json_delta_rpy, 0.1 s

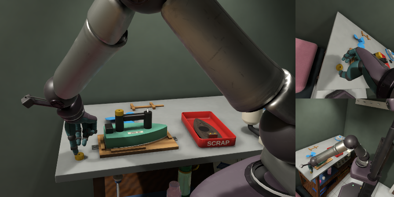R 546 236 43, 0 0 -100, 79 -61 0, 36, tips 15 21 124, 23 72 126, 6 72 125, -10 40 66, -22 39 60. Base. Camera -133 435 426, 79 -52 -32, -54 -84 1

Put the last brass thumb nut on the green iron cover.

{"arm": {"position": {"x": -0.6, "y": -0.3, "z": -4.4}, "rotation": {"roll": -0.1, "pitch": 0.1, "yaw": 0.5}, "grip": 0.27}}
